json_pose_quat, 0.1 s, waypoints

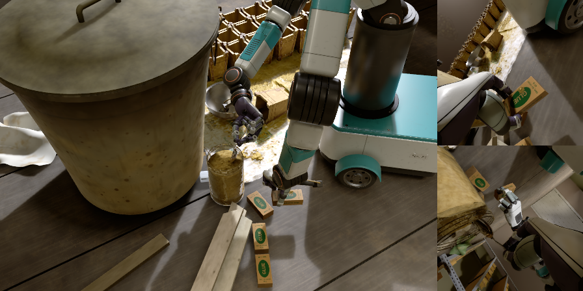R 364 294 257, 23 97 2, -91 22 -36, 0, tips 15 41 121, 23 53 121, 6 55 123, -8 29 64, -17 31 56. L 238 342 86, 10 15 -98, -25 96 12, 36, tips 15 -19 122, 24 -71 123, 6 -71 122, -8 -28 65, -16 -31 57. Camera 184 1193 1204, 18 -67 -72, -98 -21 -4
{"right": {"position": [0.364, 0.294, 0.257], "rotation": [0.632, -0.528, 0.458, 0.335], "gripper": 0.000, "thumb": [0.015, 0.041, 0.121], "index": [0.023, 0.053, 0.121], "middle": [0.006, 0.055, 0.123], "ring": [-0.008, 0.029, 0.064], "little": [-0.017, 0.031, 0.056]}, "left": {"position": [0.238, 0.342, 0.086], "rotation": [0.059, -0.123, 0.988, 0.067], "gripper": 0.036, "thumb": [0.015, -0.019, 0.122], "index": [0.024, -0.071, 0.123], "middle": [0.006, -0.071, 0.122], "ring": [-0.008, -0.028, 0.065], "little": [-0.016, -0.031, 0.057]}}

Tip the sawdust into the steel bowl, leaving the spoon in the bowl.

{"right": {"position": [0.372, 0.295, 0.263], "rotation": [0.610, -0.483, 0.507, 0.372], "thumb": [0.016, 0.050, 0.117], "index": [0.023, 0.048, 0.120], "middle": [0.006, 0.051, 0.121], "ring": [-0.008, 0.029, 0.063], "little": [-0.016, 0.031, 0.057]}, "left": {"position": [0.236, 0.341, 0.087], "rotation": [0.059, -0.124, 0.988, 0.067], "gripper": 0.023, "thumb": [0.016, -0.030, 0.119], "index": [0.023, -0.063, 0.122], "middle": [0.006, -0.067, 0.121], "ring": [-0.008, -0.028, 0.063]}}
